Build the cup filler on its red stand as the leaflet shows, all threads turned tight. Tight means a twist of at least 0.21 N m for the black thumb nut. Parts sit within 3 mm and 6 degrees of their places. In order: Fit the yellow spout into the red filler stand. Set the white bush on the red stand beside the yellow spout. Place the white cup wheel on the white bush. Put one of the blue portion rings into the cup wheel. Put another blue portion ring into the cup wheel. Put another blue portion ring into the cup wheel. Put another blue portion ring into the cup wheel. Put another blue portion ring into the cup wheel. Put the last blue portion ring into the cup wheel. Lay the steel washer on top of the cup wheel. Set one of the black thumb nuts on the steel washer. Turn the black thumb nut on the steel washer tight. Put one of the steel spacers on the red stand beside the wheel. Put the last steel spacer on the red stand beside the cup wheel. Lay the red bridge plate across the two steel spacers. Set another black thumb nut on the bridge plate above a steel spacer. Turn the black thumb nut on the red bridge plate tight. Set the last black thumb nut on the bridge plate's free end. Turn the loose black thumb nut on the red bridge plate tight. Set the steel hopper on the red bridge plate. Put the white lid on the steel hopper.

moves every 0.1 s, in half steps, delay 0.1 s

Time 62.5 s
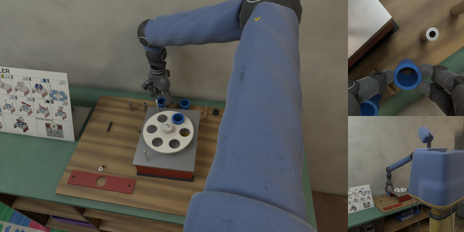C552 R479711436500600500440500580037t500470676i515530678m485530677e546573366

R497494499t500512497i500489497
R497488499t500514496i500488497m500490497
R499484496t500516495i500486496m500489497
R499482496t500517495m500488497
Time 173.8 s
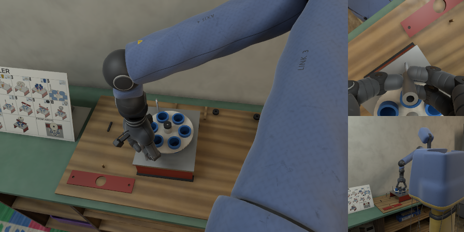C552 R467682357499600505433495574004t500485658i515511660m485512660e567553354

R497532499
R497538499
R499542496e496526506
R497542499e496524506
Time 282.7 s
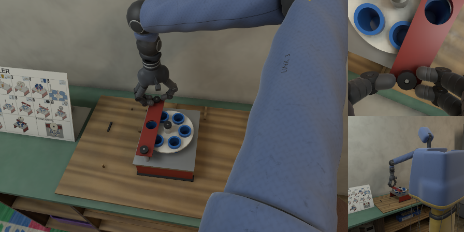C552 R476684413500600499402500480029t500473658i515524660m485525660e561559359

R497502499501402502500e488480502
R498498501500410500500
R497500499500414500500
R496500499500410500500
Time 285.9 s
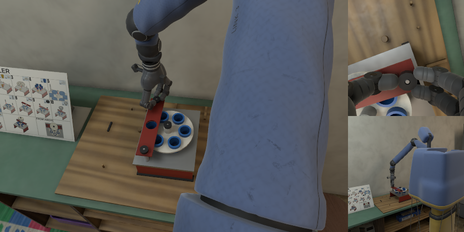C552 R475684412499600501554500584019t500478657i515520659m485519659e539525357

R496500499499598498500
R496500501499602498500t500508497i500492498m500493498
R496500501501602497500t500509496i500491497m500492497
R498502501501600497500t500507497i500492497m500493497e523536505
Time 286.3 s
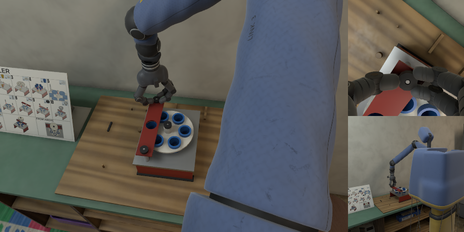C552 R475684412500600500597500525017t500479658i515519660m485518660e546533358

R498502501500600500500t500506497i500494497m500494497
R498500501500602500500t500505498i500495498m500495498
R498502501499600498500t500504498m500496498e515536506
R498502501499600498500t500504499i500496499m500496499
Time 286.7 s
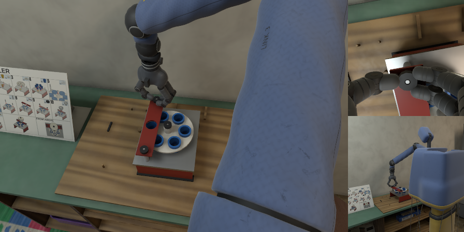C552 R475684412500600501588500452017t500479658i515519660m485518660e552541358

R498502501501602497500t500503499m500497499
R498502501501602497500i500496498e514538504
R498502501499600498500
R500502500500600500500e511536503
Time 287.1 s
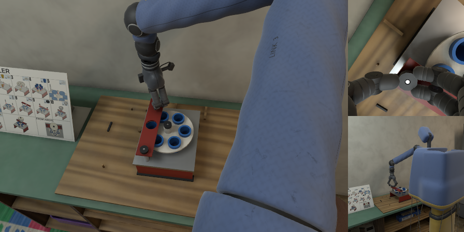C552 R476684413501600500530500405018t500479658i515520660m485519660e555548359

R499502498500600500500
R497502499499602498500e515530499
R499502498499602498500
R497502499499600498500
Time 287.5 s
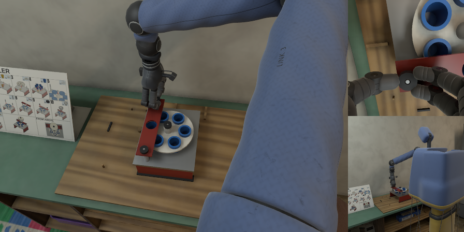C552 R476684413501600499457500410018t500479658i515520660m485519660e559555359

R497502499499598498500i500495498e511532501
R497502497501596497500
R497502497501596497500t500504499
R497502497500596500500e508530499
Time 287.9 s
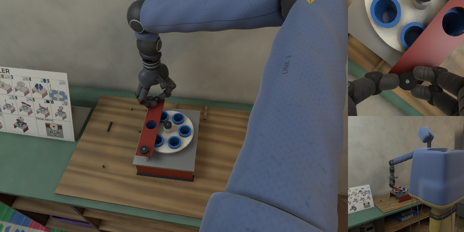C552 R477684413501600499407500463018t500479658i515519660m485518660e562562359

R497502497500596500500
R497502497500598500500e510524497
R495502497500598500500
R494502496499596498500
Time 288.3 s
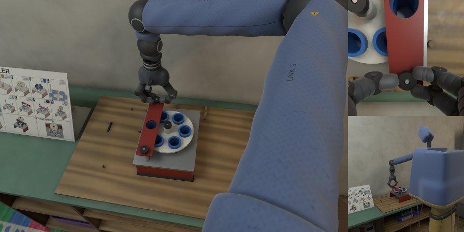C552 R477684412499600499406500534018t500478658i515519660m485518660e565568358

R495502497499596498500e506526500
R493502498500596500500
R493502498500596500500e504522499
R493502498501596497500t500504498i500497498m500498499
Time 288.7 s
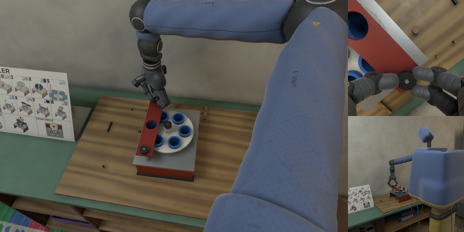C552 R476684412499600499452500588018t500478659i515519660m485518660e566574357

R493502498501592497500
R493502498500558500500
R493502498500522500500i500497499
R493500498500504500500t500505498i500496499m500497499
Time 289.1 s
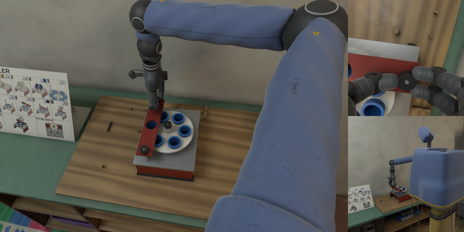C552 R476685412499600500509500600018t500478658i515519659m485518660e567578357

hold
Rt500504498i500497498
Rt500502499i500499499m500499499
R495502497500496500500t500499500i500501500m500501500e494476502
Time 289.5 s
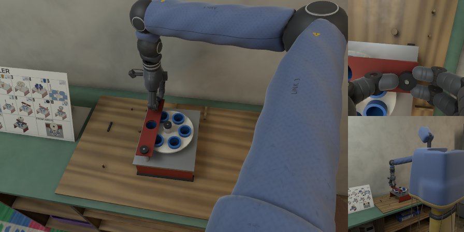C552 R476685412499600500514500599018t500478658i515519660m485518660e567578357

R495502497500490500500t500498500i500502500m500502500e491464505
R495500497500482500500t500496500i500503500m500504500e492468502
R496500499500452500500t500496500i500504500m500504500
R499502498500420500500m500503500e492478502
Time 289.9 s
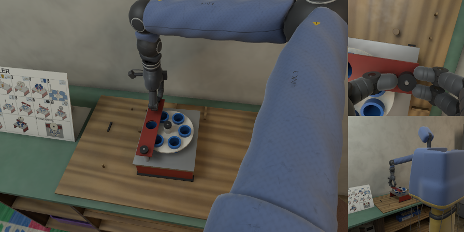C552 R476684412499600500508500600022t500476658i515521660m485520660e566573358

R499496498500406500500t500499500m500502500
R499500498500404500500m500502500e490474503
R501502497500404500500i500501500
R500498500501402502500e494470500
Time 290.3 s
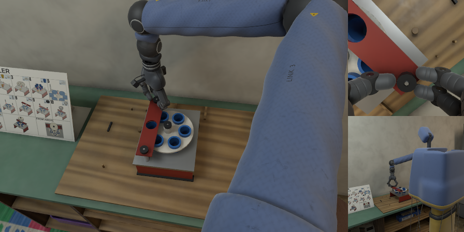C552 R476685412500600499438500579028t500473658i515524660m485524660e564568358

R498500501501404502500
R500500500500406500500
R500500500500406500500e486468502
R499500498500404500500
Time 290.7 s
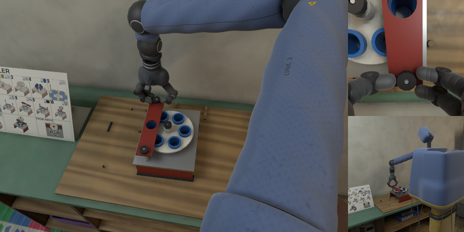C552 R477685412500600499402500518029t500473658i515524660m485525660e563562358

R497500499500400500500
R496500499501404502500e482476504
R496500501501410502500e492484501
R498500501500412500500
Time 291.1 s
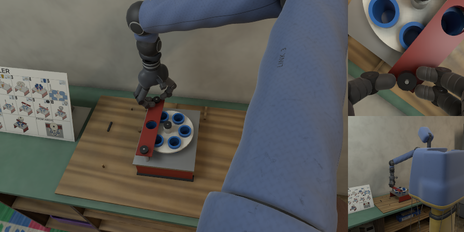C552 R476685413500600499410500456029t500473658i515524660m485525660e559555359

R497502499500408500500
R497500499500404500500
R497500497501402502500e482470502
R495498497501400502500
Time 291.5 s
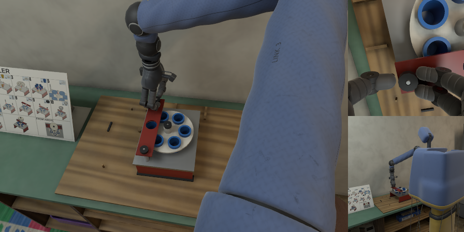C552 R476685413501600499468500405029t500473658i515524660m485525660e557551359

R495498497501398502500
R497500497500400500500e477466499
R497502497500402500500
R495500497501400502500
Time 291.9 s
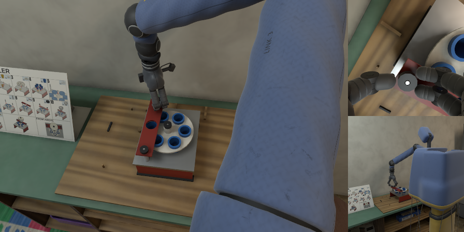C552 R476685413501600500542499409029t500473658i515524660m485525660e552544359

R497500497501400502500e476462497
R499498496501398502500
R496498495500400500500
R497500497500400500500
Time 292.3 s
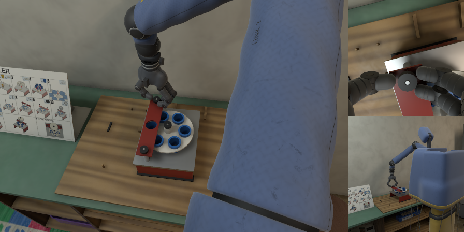C552 R475685413500600501593500463029t500473658i515524660m485525660e547535358

R499502496501400502500e470466497
R501500496501398502500
R500498494500400500500
R499498496500400500500
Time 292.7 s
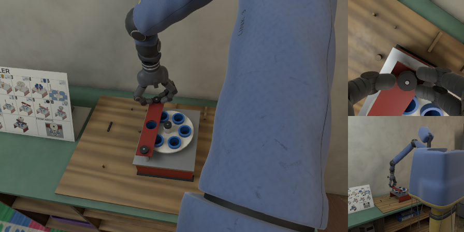C552 R475685412500600501593500537029t500473658i515524660m485525660e541527357

R501500496501398502500
R501500496499416503500e467474496
R499500498500456500500
hold
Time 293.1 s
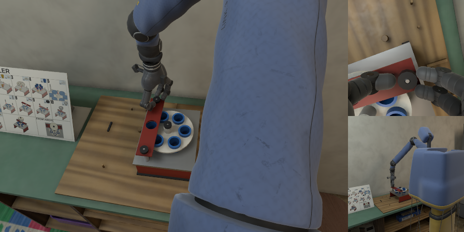C552 R476685412499600500554500584029t500473658i515524660m485525660e534521356

R499500498500500500500
hold
Rt500508500i500493500m500493500
Rt500502500i500499500m500499500e512514504
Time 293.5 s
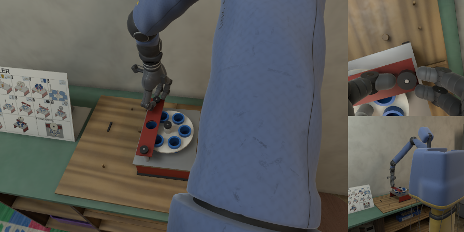C552 R476685412499600501549500587029t500473658i515524660m485525660e533520356

R497500497500502500500t500505498i500496498m500496498
R497502499t500509495i500494496m500494496
R496502499500504500500t500513493i500490495m500490495
R497500499500508500500m500492497
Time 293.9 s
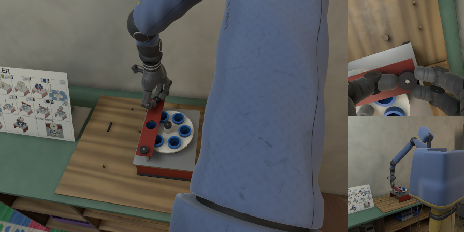C552 R476685412499600500550500586019t500478657i515521658m485519658e535521356

R497498499500526500500t500513494i500490496m500491497
R496498501501562497500i500489496
R496500501501590497500t500513494
R496500501500600500500m500492497
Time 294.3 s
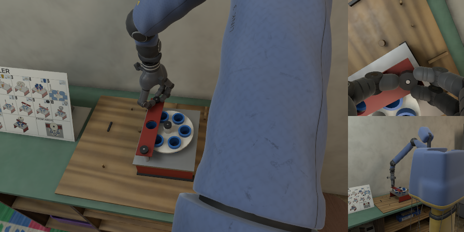C552 R475685412500600501575499566017t500479657i515520659m485518658e537524357

R497500503500602500500t500514494i500489496m500491497
R499500503499602498500
R499500503499602498500
R499500503499602498500e523538505
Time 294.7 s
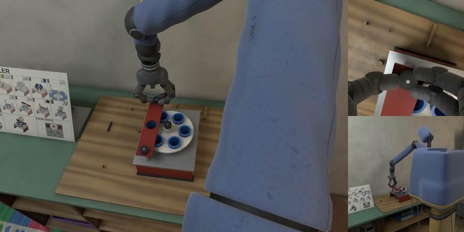C552 R475685412500600501600500497017t500480658i515520659m485518659e545532358

R499502503501602497500
R501502502501602497500e520536504
R501502502500602500500
R503502501500602500500
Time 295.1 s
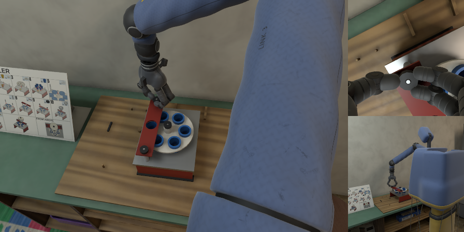C552 R475685413501600501570500429016t500480658i515520660m485518659e550540359

R502502499499602498500e520536502
R502502499499604498500
R501502497499600498500
R501500497502600499500e517534501
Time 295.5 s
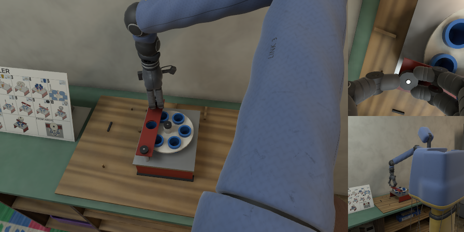C552 R476685413501600499501499400016t500480658i515520660m485518659e555548359

R501502497502600499500
R501502496499600498500
R499500496499600498500e513530500
R499502496500600500500
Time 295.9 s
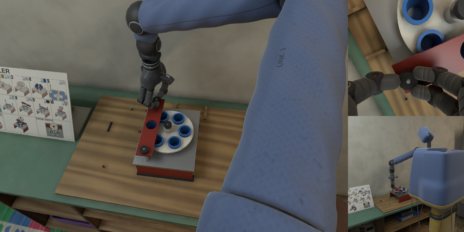C552 R476685413501600499440500420016t500480658i515520660m485518659e559555359

R496500495500600500500
R496500495499600498500e511532501
R496502495499598498500
R494500496499598498500t500513493i500488494m500490495e508528499
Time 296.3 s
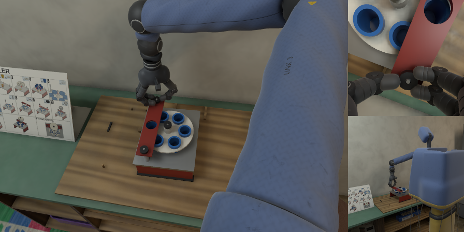C552 R477685412500600499400500492016t500480658i515519660m485518659e562562358

R494500496502596499500
R494500496502596499500e510522497
R493500498500598500500
R493500498499596498500i500491496
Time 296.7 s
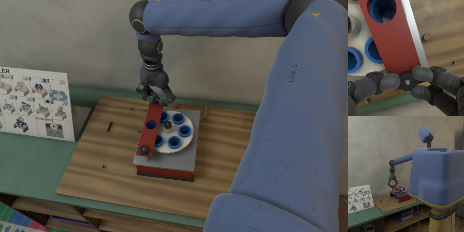C552 R477685412499600499420500560015t500480658i515517659m485518659e565568358

R496500499499566498500
R496500501500528500500
hold
hold
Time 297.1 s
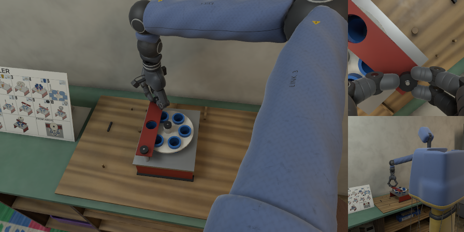C552 R476685411499600500447500585016t500480658i515516659m485519659e566572357

R496500501500528500500e487468504
R496500501499552498500e482438504
R496500501500540500500
Ri500494497m500488494e497484499
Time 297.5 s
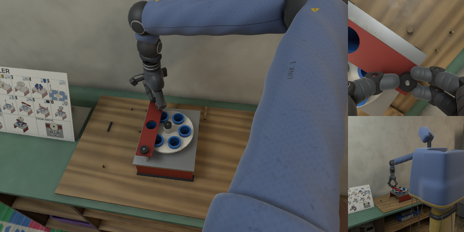C552 R476685411499600500466500594016t500479658i515516659m485519659e564565358

R498500501500506500500
hold
hold
R498500501500530500500
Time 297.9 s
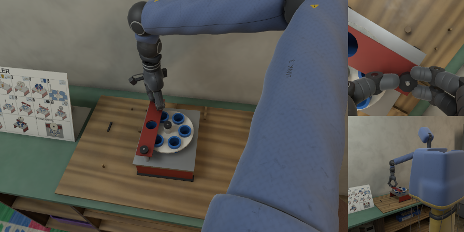C552 R476685411499600500469500595016t500479658i515516659m485520659e564563358

R498500501500552500500
R501500502500540500500
R503500501t500515493i500496498m500483493
hold
